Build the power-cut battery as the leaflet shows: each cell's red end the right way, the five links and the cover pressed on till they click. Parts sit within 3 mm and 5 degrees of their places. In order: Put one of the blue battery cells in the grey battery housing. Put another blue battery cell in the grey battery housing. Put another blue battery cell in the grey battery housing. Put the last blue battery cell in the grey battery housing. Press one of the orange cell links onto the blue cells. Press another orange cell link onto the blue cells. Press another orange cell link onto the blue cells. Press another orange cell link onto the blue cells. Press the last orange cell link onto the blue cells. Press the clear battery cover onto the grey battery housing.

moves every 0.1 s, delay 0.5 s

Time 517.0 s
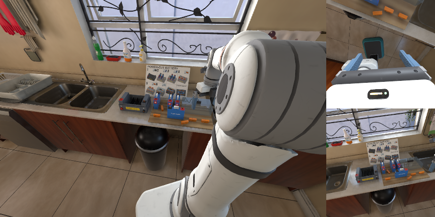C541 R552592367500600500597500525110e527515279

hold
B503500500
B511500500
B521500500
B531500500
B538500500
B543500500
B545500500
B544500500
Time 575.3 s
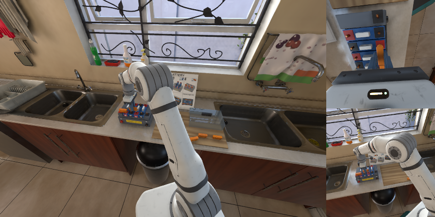C541 R447631407500600500483500401017e492540332

R498505499
R500509500
R500512500
R500514500
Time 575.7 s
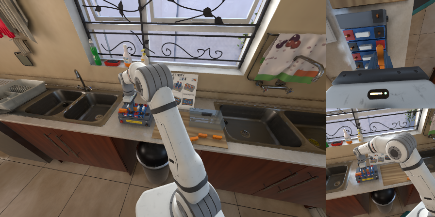C541 R447631407500600500483500401017e492540332

R500517500
R500519500
R500515500
hold
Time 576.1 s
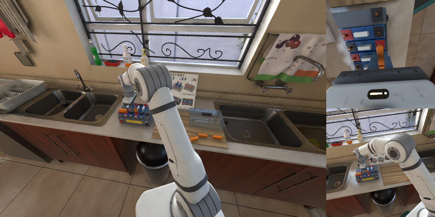C541 R446635407500600500483500401017e491541333

hold
R500506500
R500499500
R500497500
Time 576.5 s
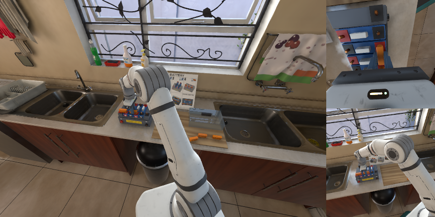C541 R446638408500600501483501401017e490542335

hold
hold
R500497500500500500511
hold
hold
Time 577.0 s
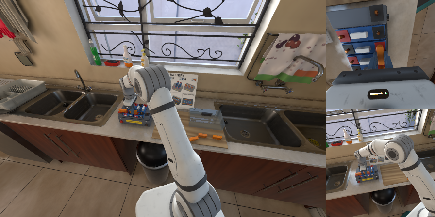C541 R446638407500600500483500401017e491541334

hold
R500495499
R500486499
R505480498
R513479495
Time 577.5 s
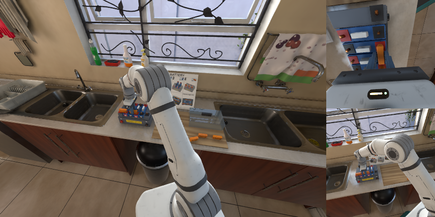C541 R446637407500600501483500401028e491541334

R527485490
R543495483499499500500
R553504478499497500508
R557509477500495500500
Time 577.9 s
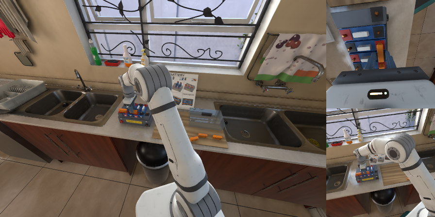C541 R447632406500600500483500401028e492540332

R557512478500493499500
R557513478500492499500
R557514478500492499500
R557513477500491500500
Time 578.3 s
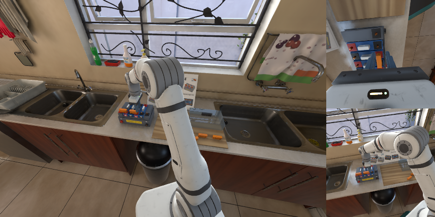C541 R463630400499600500485500401028e501531325

R557513477499491500500
R557514477499491499500
R557514478500492499500
R556513478500492499500
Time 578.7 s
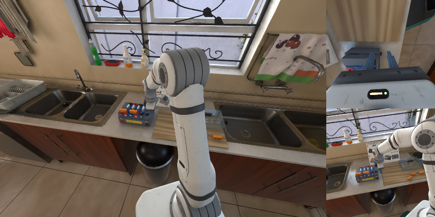C541 R488635390500600500496500400036e512525317

R557514478500492499500
R557514478500493499500
R556515479500494499500
R554516479500495499500
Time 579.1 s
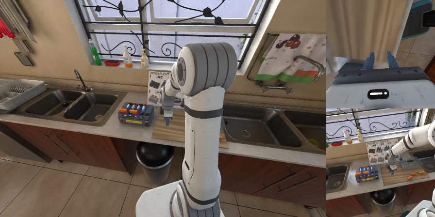C541 R512641381499600500509500400036e522522311

R545516483
R531515489
R516510494
R506505498
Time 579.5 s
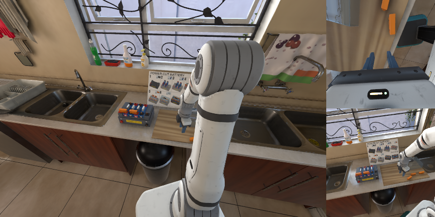C541 R536648371499600500520501402036e530520308

hold
hold
hold
hold
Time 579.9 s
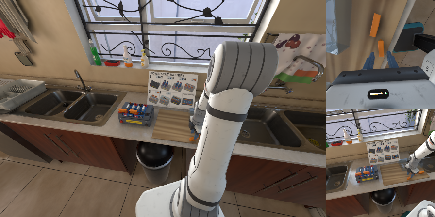C541 R550654365500600500522500402036e535521310

R499507501500501500500
R499514502
R499520501499501500500
R500520500
R500513499
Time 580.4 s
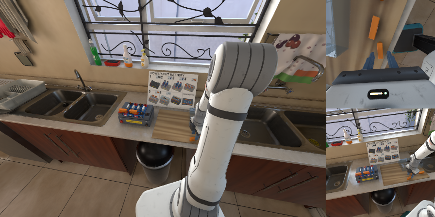C541 R551654365500600500522500402036e535522310

hold
hold
R500500500501500500464
R500500501
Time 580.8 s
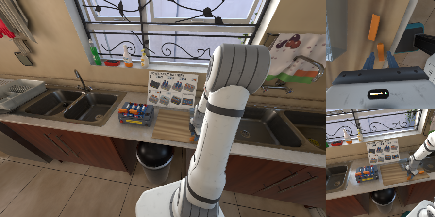C541 R550660366500600499520499402036e537525317

hold
hold
hold
hold
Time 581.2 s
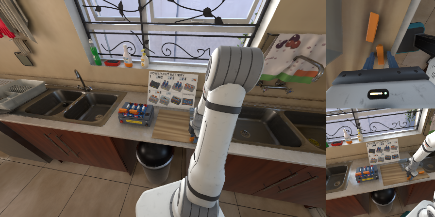C541 R550663366500600500520500402036e537525318

hold
hold
R498491501
R493482503
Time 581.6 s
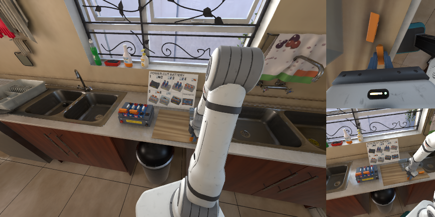C541 R550663366500600500520500402017e537525318

R478474509
R462471516500501500500
R452473521499504500500
R448477523499506501500
R446480524500508501500
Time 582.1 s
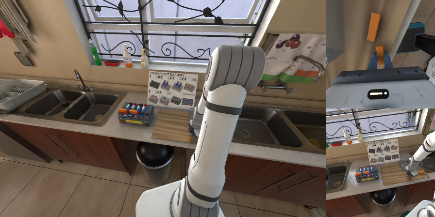C541 R549659366500600500520500402017e536524315

R445481524501509501500
R444482524500510501500
R445483524500511501500
R445483525500511501500
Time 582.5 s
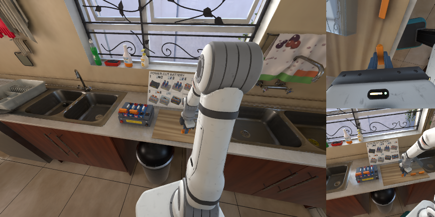C541 R530648375501600500515499401017e527521311

R445482525500510501500
R444483525500509501500
R444484525500509500500
R446486524500507500500
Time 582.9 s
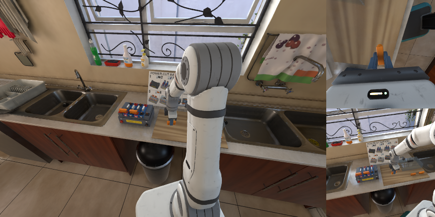C541 R507640385501600500501500400017e519523313

R449490522500504501500
R462499516501502501500
R477506510
R491505504
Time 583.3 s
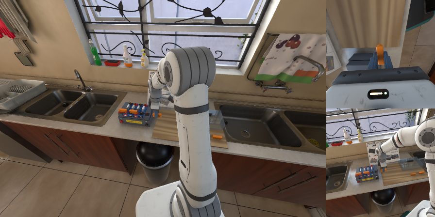C541 R483632396501600500487500401017e510527320

R498501501
R500499500
hold
R500501500
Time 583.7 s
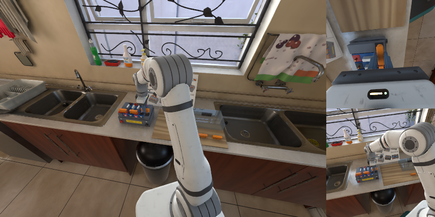C541 R467631403500600500483500402017e502532327

R501505500
R501510500
R501513500
R500515500
R500518500
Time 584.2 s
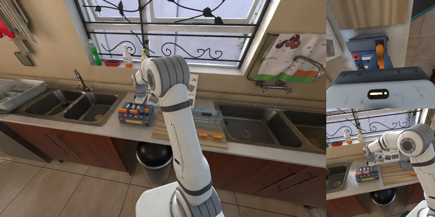C541 R466631403500600500483500402017e502533327

R500519500
R501515499
hold
hold
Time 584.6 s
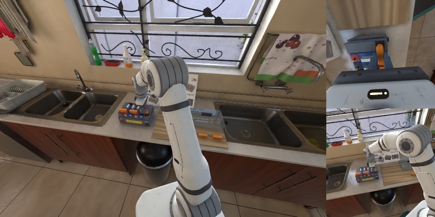C541 R466636403500600500483500402017e501534329

R501506499
R501499499
R501497499
hold
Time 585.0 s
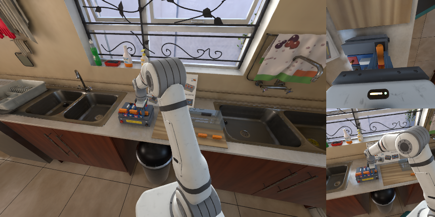C541 R465638404499600501483501402017e500535330

hold
R501497499499500500511
hold
hold
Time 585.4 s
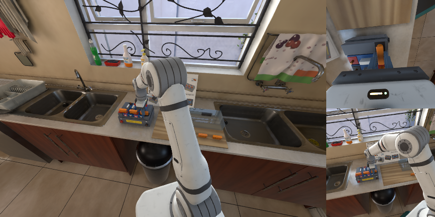C541 R466638403500600501483501402017e501534329

hold
hold
hold
R500495500
R500487500
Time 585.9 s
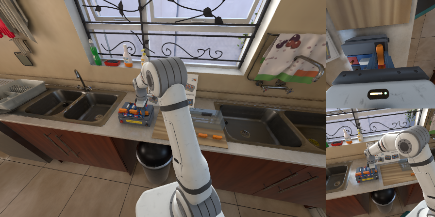C541 R466638403499600500483500402028e501534329

R509484497
R524488492
R540495488
R552502484
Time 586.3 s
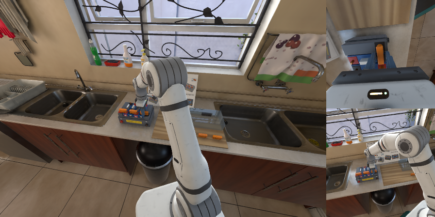C541 R466637403499600500483500402028e501534329

R559508482500500499508
R560511481
R560512482
R560513482
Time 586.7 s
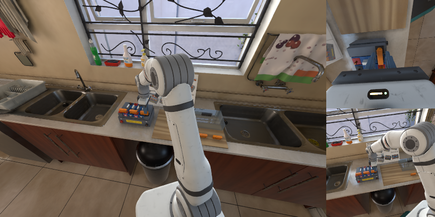C541 R475632400499600500483500402028e507530324

R560513482500499500500
R560513481
R560512481
R560513482
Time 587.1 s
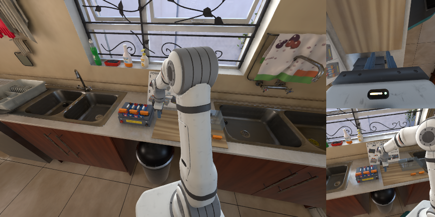C541 R501636393500600500483500402036e517525318

R560513482
R560513482
R559514482
R558515483
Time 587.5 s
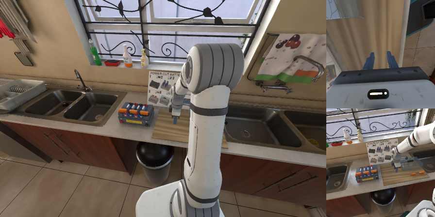C541 R526642384499600500483500401036e526522314

R548516486
R533515491
R518510496
hold
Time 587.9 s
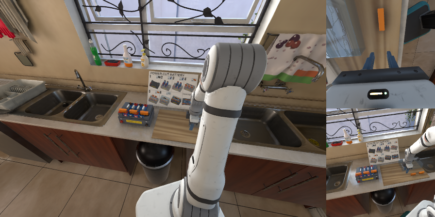C541 R552648377499600500483500401036e536523313

R502501500
R500500500
hold
R499503501
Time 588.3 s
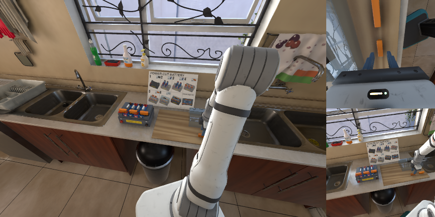C541 R567654372499600500483500401036e543525316

R499510502
R499517502
R499521500
R500517500
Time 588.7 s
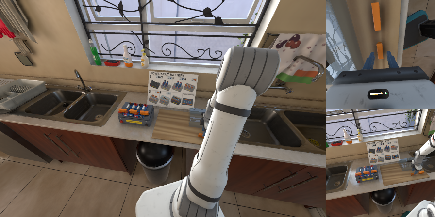C541 R567654372500600500484500401036e543525316

R500509500
hold
hold
R500499499500500500464
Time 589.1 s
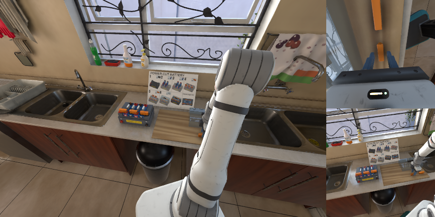C541 R567660372500600500484500401036e545527321

hold
R500500500
hold
hold
hold
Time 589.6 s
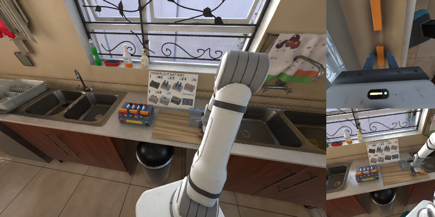C541 R567663372500600500484500401036e545528322

hold
hold
R498490501
R494479503
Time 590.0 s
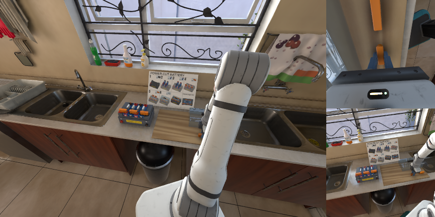C541 R567663372500600500483500401017e545528322

R479469509
R463466517
R451471523
R445479526
R442484527
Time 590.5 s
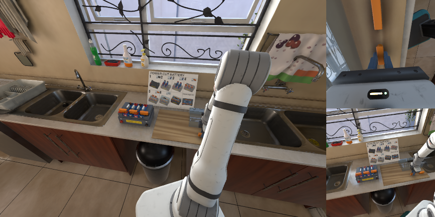C541 R566658373500600500484500401017e544527319

R441486527
R441487527
R441488528
R440489528
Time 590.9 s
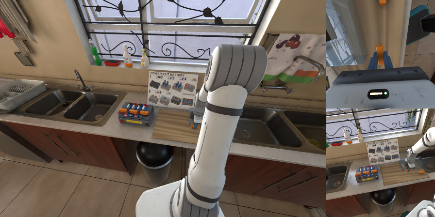C541 R547646382500600500483500401017e534524316

R440489528
R441488528
R441488528
R440488528
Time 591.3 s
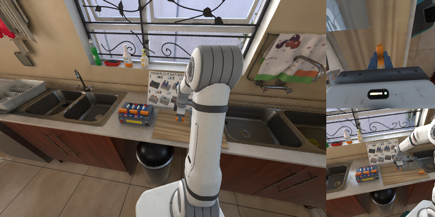C541 R521640394500600500484500401017e524525320

R440488527
R441488527
R441488528
R441489528
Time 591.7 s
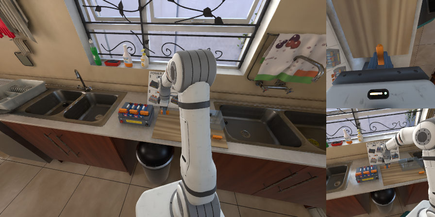C541 R496635406500600500484500401017e514530327

R441490527500501500500
R442494527
R446500526
R461509518
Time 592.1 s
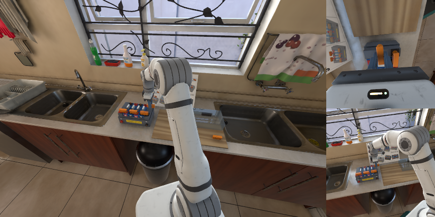C541 R471630418500600500483500401017e502539336

R478514510
R492509504
hold
R501500500
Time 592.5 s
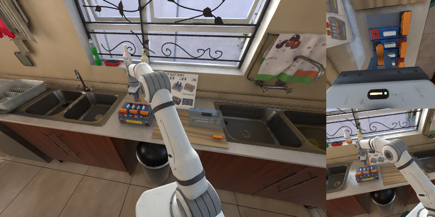C541 R446627429501600499483499402017e488556347

hold
R500501500
R500505500
R500510500500499500500
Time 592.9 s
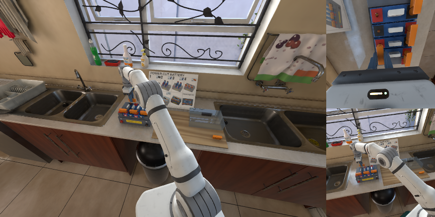C541 R440631432500600500483500402017e485563351

R500513500
R500515499
R500518499
R500520500
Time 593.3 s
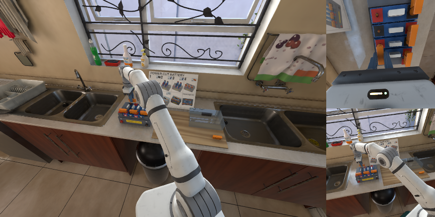C541 R440632432500600500483500402017e485563351

R500515500
R500515500
hold
hold
